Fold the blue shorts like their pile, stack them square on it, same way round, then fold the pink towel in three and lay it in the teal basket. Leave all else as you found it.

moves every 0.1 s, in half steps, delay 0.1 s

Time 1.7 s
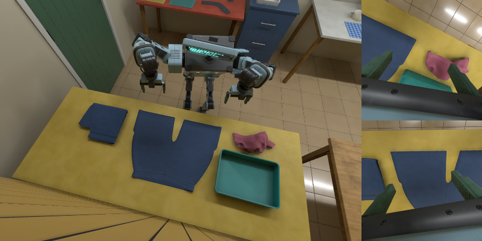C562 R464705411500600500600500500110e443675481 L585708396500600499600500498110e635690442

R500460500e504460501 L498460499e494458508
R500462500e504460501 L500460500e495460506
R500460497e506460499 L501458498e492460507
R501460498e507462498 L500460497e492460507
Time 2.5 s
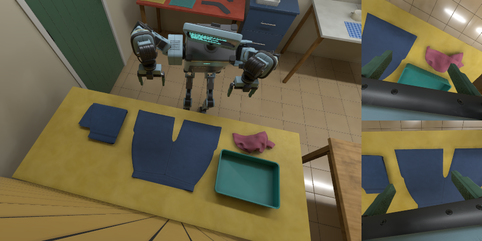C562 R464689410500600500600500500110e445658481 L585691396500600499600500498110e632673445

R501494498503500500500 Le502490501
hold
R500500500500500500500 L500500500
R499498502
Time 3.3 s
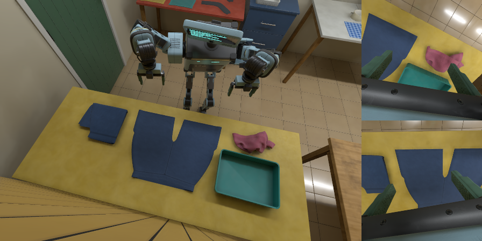C562 R464689410500600500600500499110e445657481 L585691395500600499600500499110e632672445

R486520505496506502500
R479530505496508502500
R471542506493512502500
R464552508492514504500
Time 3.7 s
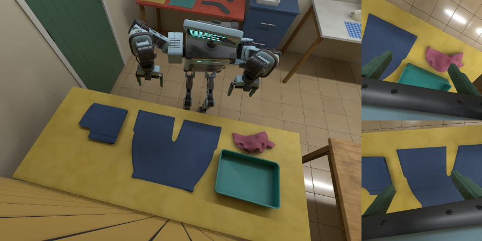C562 R460695411498600497600501492110e439660485 L585691395500600499600500499110e632672445

R457562511489518504500
R454570511489520504500
R453572513489520504500
R452570512489520504500
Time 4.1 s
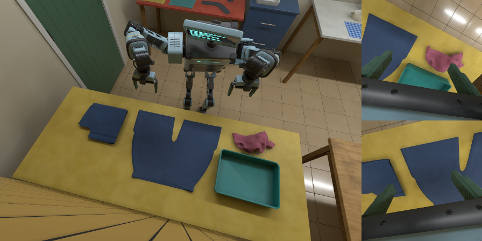C562 R450710414494599489597504478110e429667492 L585691395500600499600500499110e632672445

R452570512489520504500
R452572512489520504500
R452572512489520504500
R451572513489520504500
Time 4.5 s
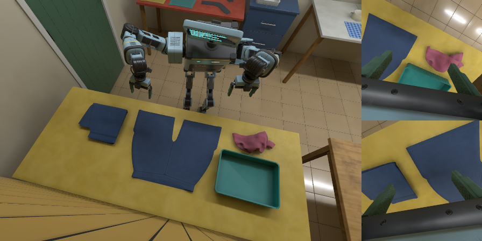C562 R438728416488598482592504461110e421677499 L585691395500600499600500499110e632672445

R451570513489520504500
R452572512489522504500
R453572513488522506500
R453568513488520506500
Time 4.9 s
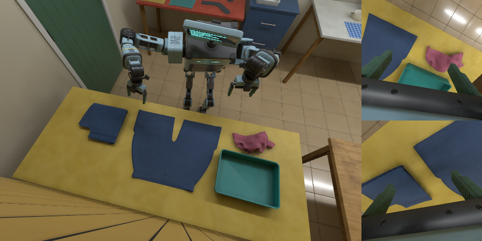C562 R428742419482595476585503448110e414690505 L585691395500600499600500499110e632672445

R459558512492516504500
R466550509495514504500
R470544507495512504500e487572515
R472542507493512502500e493544517
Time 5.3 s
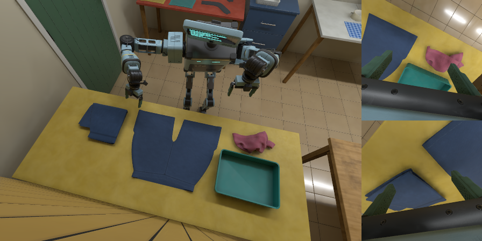C562 R420754421476593473579502438110e410706509 L585691395500600499600500499110e632672445

R474540508493512502500 L500500500
R474536508494512505500
R476536509495510504500
R477534508496508502500
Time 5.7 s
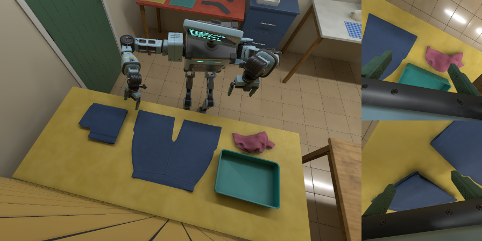C562 R414764423471591471572501431110e410703512 L585691395500600499600500499110e632672445

R482524504496506502500
R488516503497504500500
hold
R500500500500502500500
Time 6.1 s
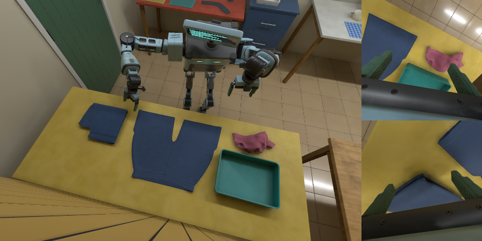C562 R411767423470591470571500429110e410701513 L585691395500600499600500499110e632672445

R500500500
hold
hold
R500490500e499492502 L500490500e499492502
R500474500e500480503 L500474503e496476505
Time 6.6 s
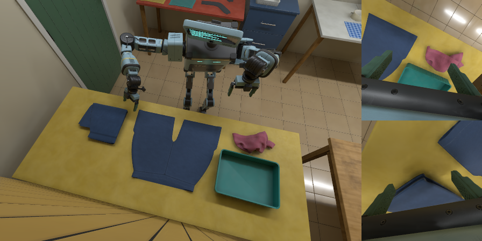C562 R411767423470591470570500429110e410701513 L585690395500600499600500499110e632671445

R500458500499500502500e499472504 L500458503498500499500e494462508
R500448500e499468504 L500448503e488454509
R500450500498500499500e499468504 L499448502e488454509
R500456500e498472503 L500454500e491456506
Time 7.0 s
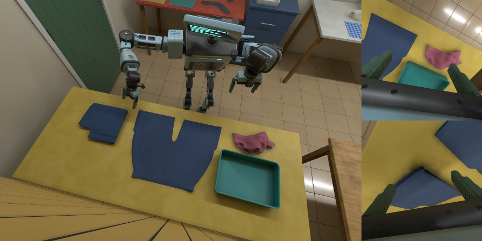C562 R411756423469590469570500429110e410694514 L585680396500600499600500499110e630661447

R501458498e497476500 L501458498e495458506
R500460500e497480500 L501462498e495458506
R499472502502500501500e497488500 L500472497e499464504
R499488502e497496498 L498488496502500501500e500480500
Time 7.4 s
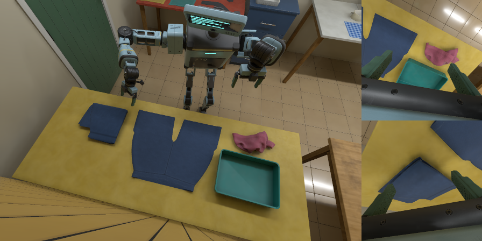C562 R411747423470590469570499429110e409690514 L585671396500600499600500499110e628652448

R502500501503500500500e498504499 L500502497
hold
L500498500
hold
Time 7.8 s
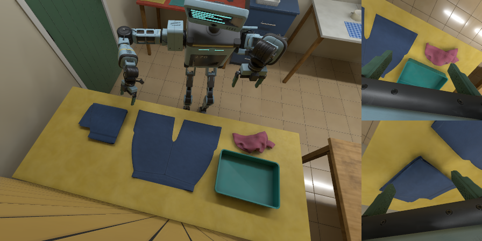C562 R412747423470591471570500429110e409690514 L585671395500600500600500499110e629652448

hold
B501499501
B503496504
B506492509
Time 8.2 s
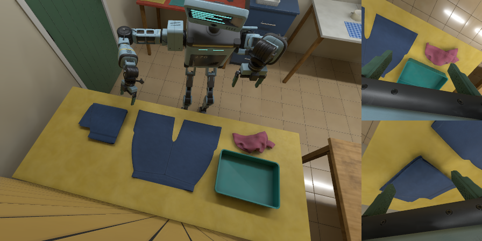C562 R412746422470591470571500429110e409690513 L585671395500600499600500499110e629652448

B510487513
B513483517
B516479521
B519476525
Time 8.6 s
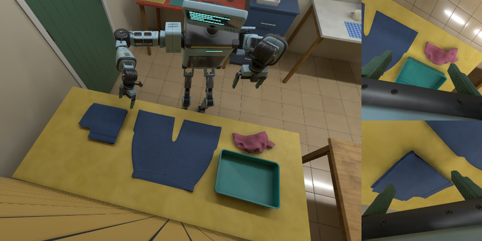C562 R410747410471591469574500433110e403690500 L585671391500600499600500504110e626652446

B522474528
R500502497 B523472531
B525469533
B527467535
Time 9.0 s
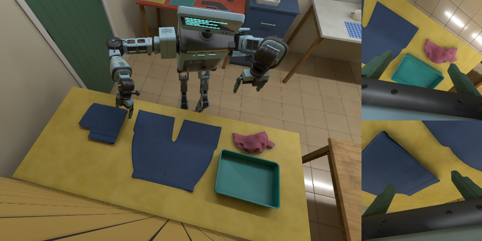C562 R410747389474591467579500439110e394691475 L586671385500600499599500512110e621652443

B528465536
B529464537
B530464538
B529465538
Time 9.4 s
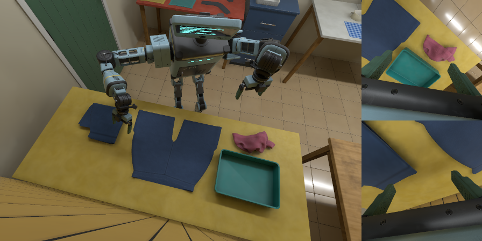C562 R412747361478591464586500449110e386691444 L587671377500600499597500523110e616652438

B529465538
B528465537
B527466536
B526468534
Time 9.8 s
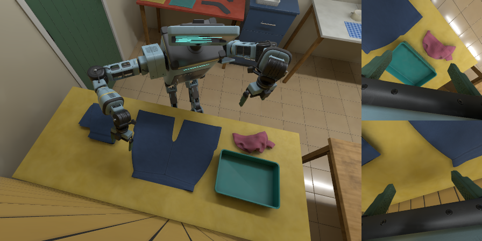C562 R418747332482591462591500459110e383691412 L589671368500600499594500535110e611652433

B524471531
B522473528
B519476525
B516479522
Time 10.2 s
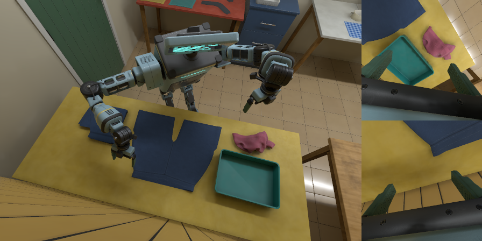C562 R425747307486591460595500468110e382691387 L592671361500600499590500544110e608652428

B513483518
B511487514
B508491510
B504495506
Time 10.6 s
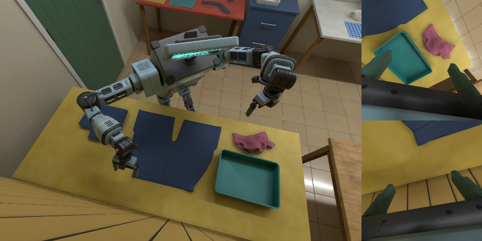C562 R430747297488591460596500473110e383691374 L594671358500600499588500548110e607652426

hold
hold
hold
hold
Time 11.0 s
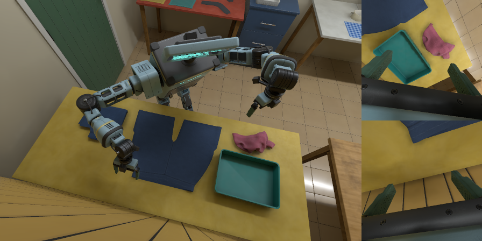C562 R430747296488591459596500473110e383691374 L594671358500600499587500549110e606652426

hold
hold
hold
R503500500500498500460 L499502502500502500460
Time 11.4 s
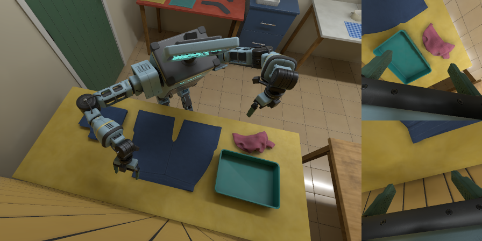C562 R430747296488591459596500473110e383691374 L594671358500600499587500548110e606652426

R506502499500498500460 L499506502500504500460
R510504500502498501460 L499510502500506500460
R513504499502494501463 L498514503500510500468e510500507
R517504497502492501500 L498520503500514500500e512498511
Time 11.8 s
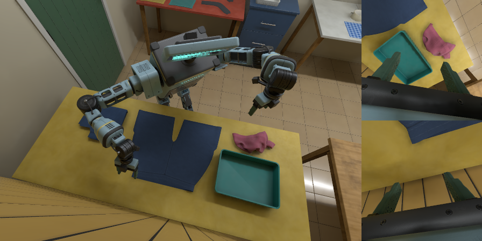C562 R432747296489591460597501475070e384695373 L594672358500600499589500545065e608652427

R522504497504492501500 L496522505500516500500e514502511
R530508497504490501500 L494528505500518500500e517508507
R532510497503488502500 L494534505500522500500e521514508
R537512497505486504500 L494540508500526500500e524518508
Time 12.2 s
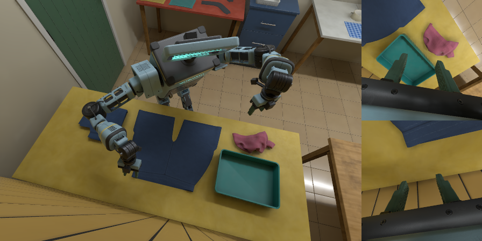C562 R437748296491592461598502483055e387708369 L593678359500600499594500533055e612654429

R542510496506484502500 L491542508500528500500
R548512496506482502500 L490548510502532501500
R552514494506480502500 L490552510502534501500
R554514495508480503500 L490554510500536500500
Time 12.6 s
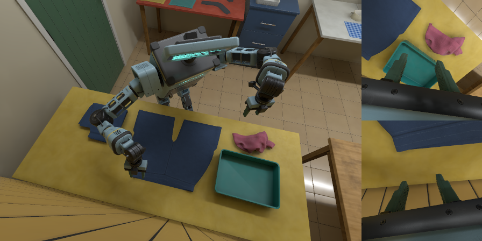C562 R447751295495593464600504496055e395719363 L591688362500600500599500510055e617659430

R552512496506480505500 L490554510499536502500
R552512496506480502500 L489554512500536500500e520524507
R554512495506480502500 L490554510500536500500e517520507
R552514494508480503500 L488554509500536500500e516528502
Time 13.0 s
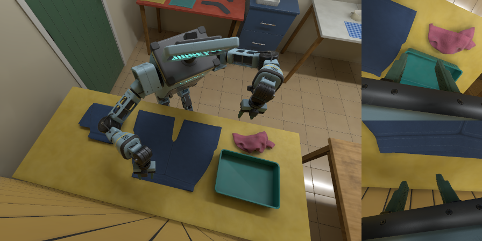C562 R459754294498595469599506512055e405725357 L589700364500600499598499482055e622665432

R554514495508480503500 L490552510500536500500e518532503
R552514496506480502500 L490554510500536500500e515526503
R551512495506480502500 L489554512500536500500
R551514495506478502500 L489554512502536501500
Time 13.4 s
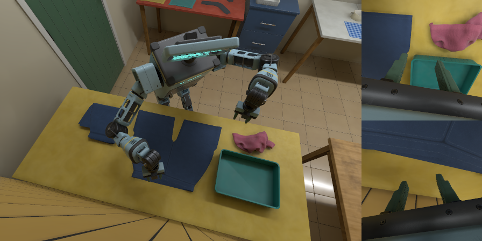C562 R472757292500597474595507529055e415728352 L586714366500600499588499452055e625671432

R552514496506478502500 L490554510502534501500
R552512496508480503500 L490552510500536500500
R551512495506480505500 L489552512500536500500
R551512495505480504500 L489554512500536500500
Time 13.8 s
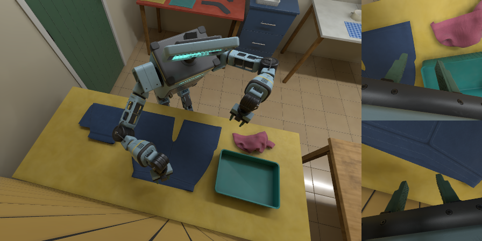C562 R482760291502598479590508543055e425730348 L584724368500600500574500432055e628678432

R552512496506480502500 L490554510500536500500
R552512496506480502500 L490554510500536500500
R551514495506480502500 L490554510500536500500
R551514495506480502500 L489554512500534500500
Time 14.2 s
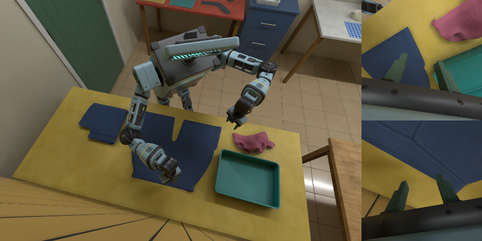C562 R495763290503599485581507559055e436730345 L581738371500600500549500413055e629685432

R551512495508480503500 L489554512500534500500
R551512495508480503500 L490554510500536500500
R552512496506480502500 L490554510500536500500
R552512496506480502500 L489554512500536500500
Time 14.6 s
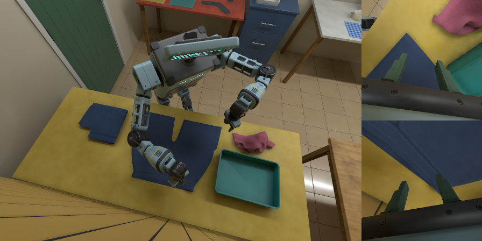C562 R505765289502599490572505569055e448729343 L579748373500600500527500404055e630692432

R550512497506480502500 L489552512500536500500
R547512497506482502500 L490550510500534500500
R542512496505482504500 L491546508500530500500
R538508496503484502500 L492540507500526500500
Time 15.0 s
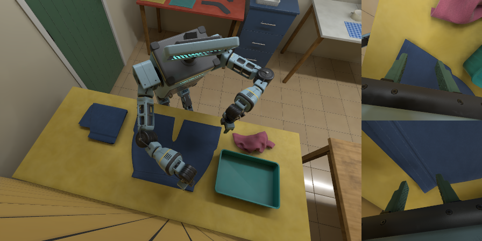C562 R516768289501600495561503579055e460726342 L577760375501600500501500400055e630698431

R532506497504486501500 L492534507499524502500
R527508497504490501500 L495528506500520500500
R524506498502492501500 L496526505500516500500
R520504500502492501500 L495522504500514500500e500506500
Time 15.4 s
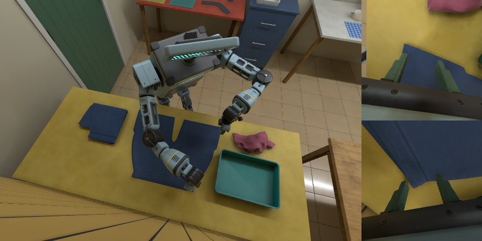C562 R523770288500600499552501585055e468723342 L576768377500600500482500402055e629702431

R516502499502494501500 L498516503500510500500e498498496
R510502500502496501500 L499510502500506500500e500502500
R506504499 L499506502500504500500e500504500
R504500498500498500500 L499502502500502500500
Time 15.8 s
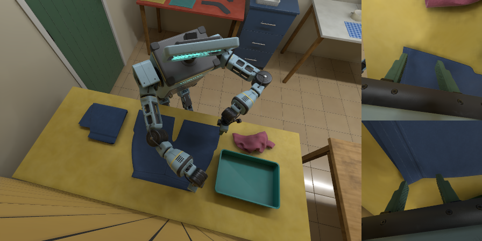C562 R526770288500600500549500587055e472722343 L575770377500600500477500403055e629702431

hold
R500498500
hold
R500502500 L500502500
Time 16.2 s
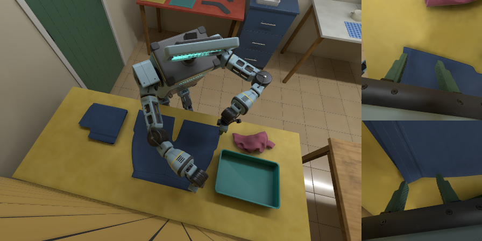C562 R526771288500600500548500588055e472722343 L575771378500600500476500403055e629702431

R500510500 L500510500500504500500
R503520500 L498518499500506500500
R504524501 L497522500502508501500
R504524501 L497522500502508501500
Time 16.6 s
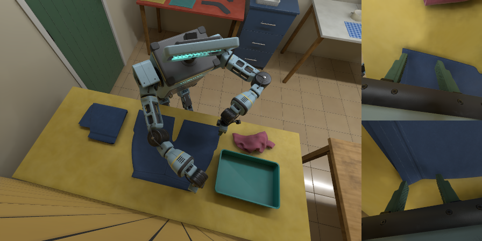C562 R527775288500600500548500588055e473723343 L575775378500600501471500404055e629704431

R503520500 L499518502500506500500
R501516498 L500514500
R500510500 L500510500
R500508500501500498500 L500508500
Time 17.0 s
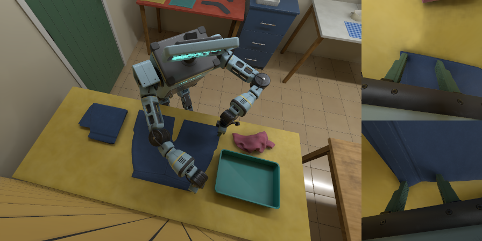C562 R527778288500600500548500588055e474724344 L574777378500600500469500405055e628706430

R500506500 L500506500
R500506500 L500506500
R500506500 L500506500
R502506501 L500506500
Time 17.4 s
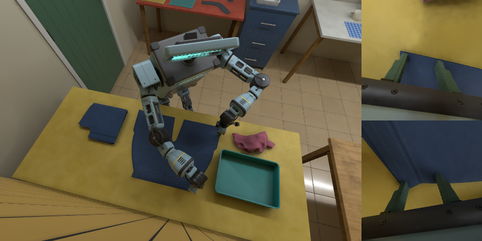C562 R527779287500600500548500587055e474725344 L574779378500600500469500405055e628707430

R502506501 L500506500
R500506500 L500506500
R500508500
hold
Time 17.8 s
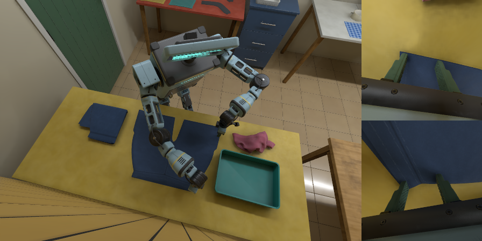C562 R527780288500600500548500587055e475725344 L574779378500600500470500405055e628707430

L500506500
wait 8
R500506500500500500494 L500506500500502500492
hold
hold
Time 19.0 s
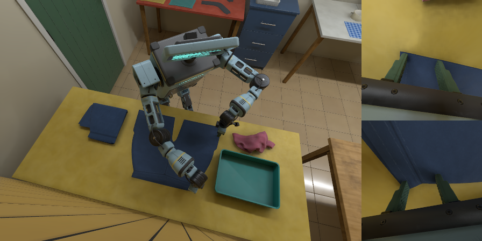C562 R527780287500600499548501587049e474725344 L574779377500600500469500405048e628707430

R500508500 L502504501
R500508500503500500494 L502506501500500500496
hold
hold
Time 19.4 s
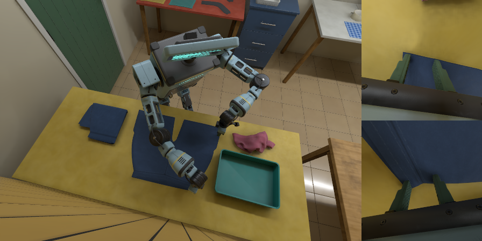C562 R527780287500600500549500587043e475725344 L574779378500600500469500405044e628707431

hold
R502506501500500500495 L500506500502498501494
hold
R500508503 L502506501501500498500
hold
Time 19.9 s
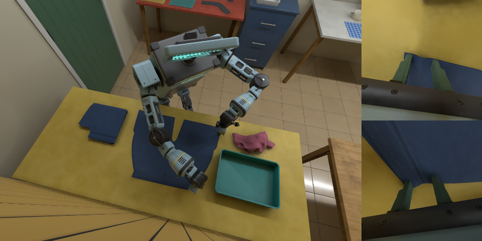C562 R527780287500600499549501587039e474725344 L574779378500600500469500405038e628707430

R502508501503500500495 L502506501500500500495
hold
hold
hold
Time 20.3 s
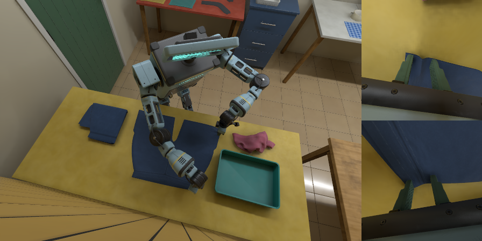C562 R527780287500600500549500587034e475725344 L574779378499600500469500405034e628707431

R500506503501500498494 L502506501501500498495
hold
R500508500
hold
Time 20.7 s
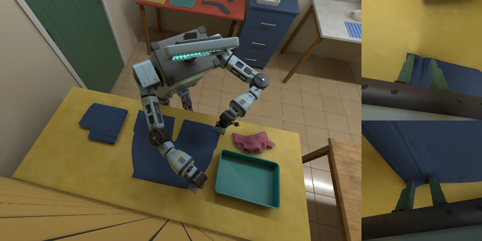C562 R527780287500600500549500587028e475725344 L574779378500600500469500405029e628707430

R502508501502500501495 L502508501500500500494
hold
R500508500 L502506501
hold
R500508500501500498494 L502506501502500501495
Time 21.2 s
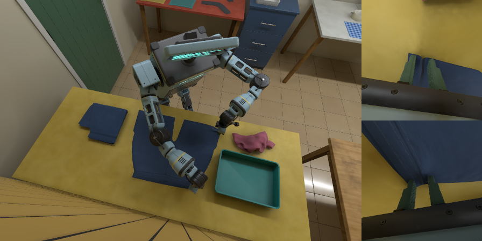C562 R527780287500600500549500587024e475725344 L574779378500600500469500405023e628707431

hold
hold
hold
R498506499500500500494 L501506498501500498494
